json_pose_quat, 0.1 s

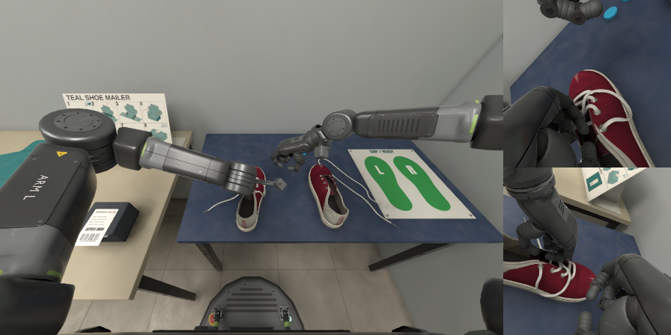R 472 -114 168, -8 4 -100, 47 88 0, 6, tips 17 32 106, 18 62 108, 6 44 74, -10 40 66, -21 39 60. L 432 7 86, -5 4 -100, -99 13 6, 3, tips 18 -34 106, 19 -60 108, 6 -43 75, -10 -40 66, -21 -39 60. Base. Head 0 46. Camera 99 -1 604, 66 0 -75, 0 -100 0
{"right": {"position": [0.472, -0.114, 0.168], "rotation": [0.042, -0.241, -0.969, -0.011], "gripper": 0.006, "thumb": [0.017, 0.032, 0.106], "index": [0.018, 0.062, 0.108], "middle": [0.006, 0.044, 0.074], "ring": [-0.010, 0.040, 0.066], "little": [-0.021, 0.039, 0.060]}, "left": {"position": [0.432, 0.007, 0.086], "rotation": [0.007, 0.659, -0.751, -0.033], "gripper": 0.003, "thumb": [0.018, -0.034, 0.106], "index": [0.019, -0.060, 0.108], "middle": [0.006, -0.043, 0.075], "ring": [-0.010, -0.040, 0.066], "little": [-0.021, -0.039, 0.060]}, "base": [0.000, 0.000, 0.000], "head": [-0.001, 0.800]}

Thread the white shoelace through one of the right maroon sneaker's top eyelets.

{"left": {"position": [0.431, 0.007, 0.078], "little": [-0.021, -0.039, 0.059]}}
